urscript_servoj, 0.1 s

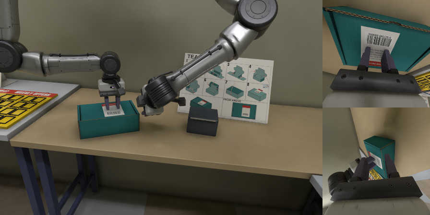R joints -47 41 -67 102 -100 -64 26, -77 -175 142, 78 18 -60, -58 -13 -80, 41. L joints -8 11 -84 104 -8 -92 97, 26 -47 98, 2 0 -100, -22 98 0, 30. Torso joints 605. Base. Camera -771 -122 457, 90 -14 -42, -13 -99 5
servoj([-0.8277, 0.7155, -1.1734, 1.7852, -1.7507, -1.1123, 0.4460]) # right
rq_move(143) # right
servoj([-0.1328, 0.1992, -1.4727, 1.8102, -0.1368, -1.6008, 1.6942]) # left
rq_move(173) # left
set_torso([0.605])
set_base([0.000, 0.000, 0.0000])

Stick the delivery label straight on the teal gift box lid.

servoj([-0.8710, 0.8604, -1.1435, 1.9289, -1.5854, -1.0692, 0.3830]) # right
rq_move(91) # right
servoj([-0.1304, 0.1972, -1.4699, 1.7810, -0.1327, -1.5734, 1.6955]) # left
set_base([0.000, 0.000, -0.0001])
